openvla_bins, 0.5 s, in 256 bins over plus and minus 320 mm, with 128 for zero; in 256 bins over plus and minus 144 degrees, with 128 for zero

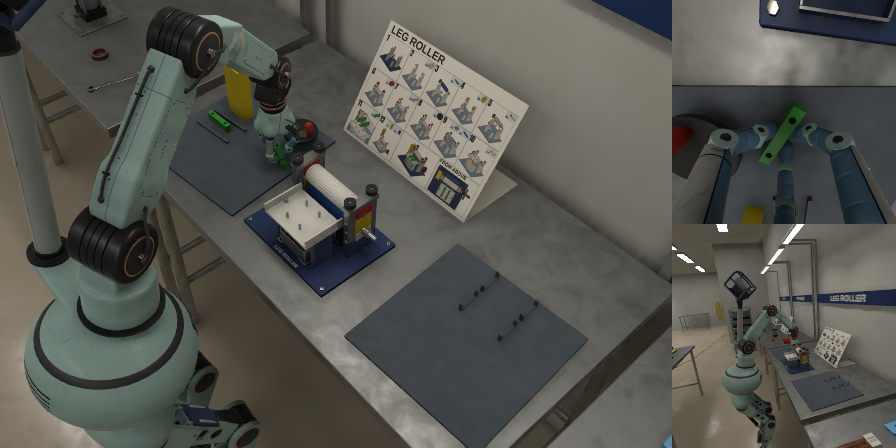R -143 -171 1730, 1 66 76, -96 22 -19, 13, tips 0 -18 146, 10 8 144, -10 8 144. Base. Camera 2076, 0 -66 -75

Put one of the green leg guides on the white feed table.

128 116 112 128 128 129 0 128 128 128 128 128 128 128 128 128 128 128 128
